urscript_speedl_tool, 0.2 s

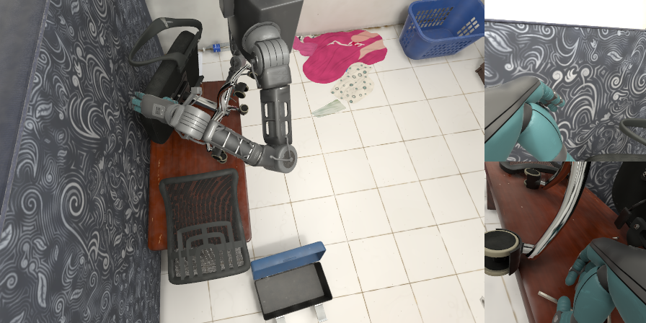R -49 1457 931, 11 99 -11, -67 -1 -74, 9, tips 17 30 107, 18 64 108, 6 43 74, -10 40 66. L -263 770 484, -23 75 62, 95 31 -3, 96, tips 15 12 123, 21 -106 124, 4 -106 125, -13 -107 122. Base. Camera 1839, 1 94 34, 100 -1 0

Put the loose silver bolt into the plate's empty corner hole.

speedl(in_tool([-0.008, -0.007, 0.062, 0.03, -0.01, -0.02]), a=5) # right
rq_move(229) # right
set_thumb([0.000, 0.000, 0.000]) # right
set_index([0.000, 0.000, 0.000]) # right
set_middle([0.000, 0.000, 0.000]) # right
set_ring([0.000, 0.000, 0.000]) # right
speedl(in_tool([0.000, 0.000, 0.000, 0.00, 0.00, 0.00]), a=5) # left
rq_move(0) # left
set_thumb([0.000, 0.000, 0.000]) # left
set_index([0.000, 0.000, 0.000]) # left
set_middle([0.000, 0.000, 0.000]) # left
set_ring([0.000, 0.000, 0.000]) # left
set_base([0.000, 0.000, 0.00])
